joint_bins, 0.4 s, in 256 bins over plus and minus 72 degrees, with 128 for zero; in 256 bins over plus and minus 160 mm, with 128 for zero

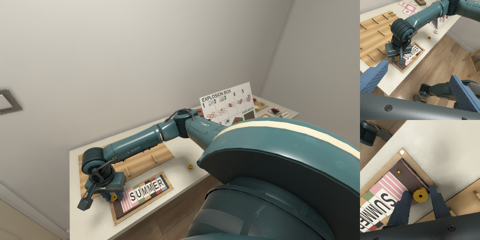R joints 65 34 -87 98 -111 82 -68, 435 -124 36, 0 0 -100, 74 68 0, 34. L joints 48 35 -25 130 -85 87 0, 345 49 337, 3 -79 -61, -98 -15 14, 110. Torso joints 450. Base. Camera 83 -70 571, 50 -65 -57, -79 -61 0

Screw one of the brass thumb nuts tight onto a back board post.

128 128 128 128 128 128 128 27 128 128 128 128 128 128 128 255 128 128 128 128
